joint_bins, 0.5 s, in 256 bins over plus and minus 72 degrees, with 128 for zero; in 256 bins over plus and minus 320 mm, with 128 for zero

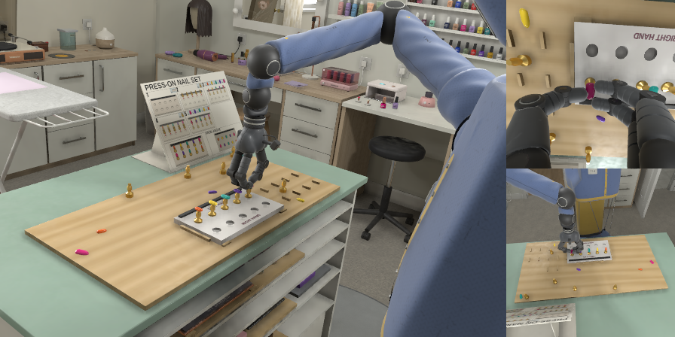R joints 117 50 -122 117 -73 11 72, 668 -315 864, 0 0 -100, 14 99 0, 8, tips 0 -17 159, 15 15 161, -15 13 160. Torso joints 571. Base. Camera 88 861 1443, 40 -83 -37, -88 -47 9

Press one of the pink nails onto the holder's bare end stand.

128 128 128 128 128 128 128 0 128 128 128 128 128 128 128 128 128 128 128 128 128
